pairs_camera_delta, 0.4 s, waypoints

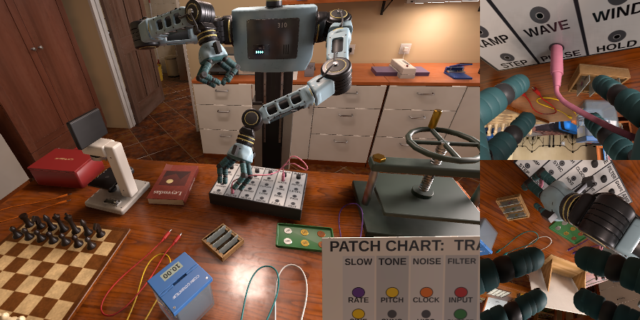R -55 -225 801, 29 94 19, 83 -34 44, 19, tips 19 -18 109, 19 18 109, -19 18 109, -19 -18 109. L -31 76 856, -33 94 0, 82 28 -50, 50, tips 18 34 131, 19 -32 131, -19 -30 131, -19 30 131. Base. Camera 1402, -5 -83 -56

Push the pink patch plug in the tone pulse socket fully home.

R: position x=-1 y=+0 z=+0 grip=+1 thumb thumb_x=+0 thumb_y=+0 thumb_z=+1 index index_x=+0 index_y=+0 index_z=+1 middle middle_x=+0 middle_y=+0 middle_z=+1 ring ring_x=+0 ring_y=+0 ring_z=+0 | L: position x=+11 y=-72 z=-22 grip=-1 thumb thumb_x=+1 thumb_y=-1 thumb_z=+0 index index_x=+0 index_y=-1 index_z=+0 middle middle_x=+0 middle_y=-2 middle_z=+0 ring ring_x=+0 ring_y=+2 ring_z=+0 | base forward=+0 left=+0 turn_left=+0.0
